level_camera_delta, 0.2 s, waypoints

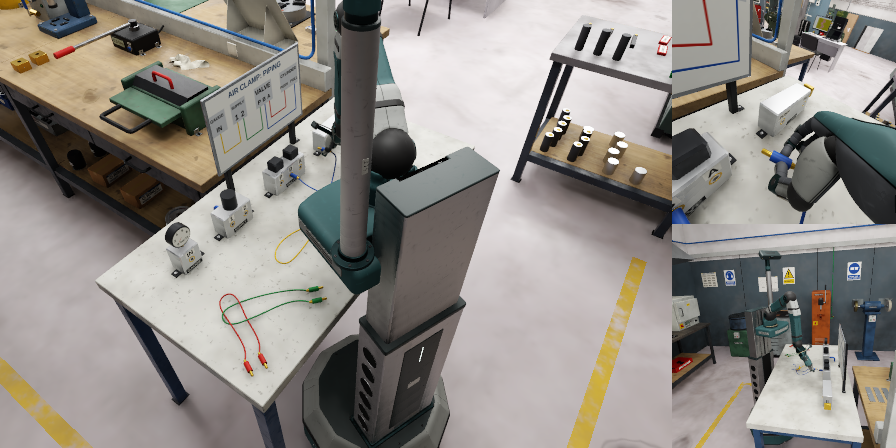R -37 1003 1297, -44 90 6, 34 10 94, 2, tips 18 34 106, 19 57 108, 6 46 62. Base. Camera 1105, 0 72 69, 100 0 0

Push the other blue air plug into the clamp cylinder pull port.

R505502506500502500498t501506497i501491494m500500500 B500500500
